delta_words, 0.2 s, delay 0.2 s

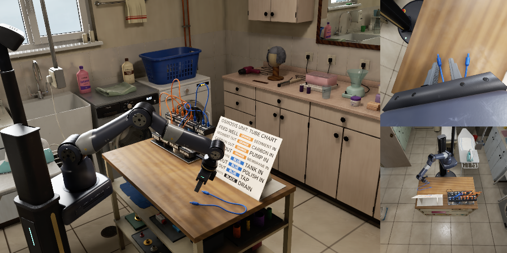R -17 847 1366, -38 90 20, 32 -8 94, 28. Base. Camera 935, -2 37 93, 100 6 0

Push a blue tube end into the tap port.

R right 11 down 29 near 23 tipnear 2 cw 5 tipleft 5
